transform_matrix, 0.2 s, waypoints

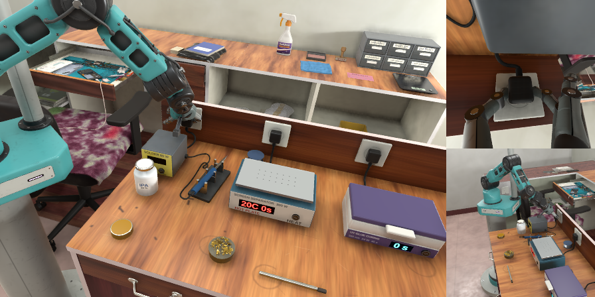R 163 563 104, -45 48 -75, -76 -65 4, 30, tips 0 -23 121, 19 70 121, 0 21 122, -19 66 121. Camera 871 20 611, -57 59 -57, 68 73 6
matrix: 0.470 -0.760 -0.449 0.163 -0.591 -0.649 0.479 0.563 -0.656 0.040 -0.754 0.104; gripper: 0.030; thumb: 0.000 -0.023 0.121; index: 0.019 0.070 0.121; middle: 0.000 0.021 0.122; ring: -0.019 0.066 0.121

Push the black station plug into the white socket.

matrix: 0.450 -0.777 -0.441 0.157 -0.598 -0.629 0.498 0.572 -0.663 0.040 -0.747 0.103; gripper: 0.015; thumb: 0.000 0.007 0.107; index: 0.019 0.074 0.118; middle: 0.000 -0.020 0.097; ring: -0.019 0.065 0.122
